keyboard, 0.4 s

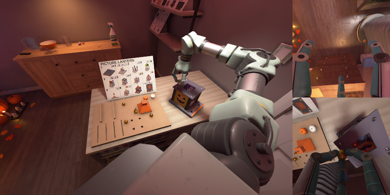R 216 424 560, -1 100 0, 89 1 -46, 19, tips 0 -15 146, 17 11 146, -14 9 146. L -567 368 -187, 0 100 0, 76 0 65, 142, tips 0 82 147, 71 -41 147, -71 -41 147. Base. Head -40 46. Camera 645, 0 72 70, 100 0 0

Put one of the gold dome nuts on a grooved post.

R> d86 r29 q6 x15
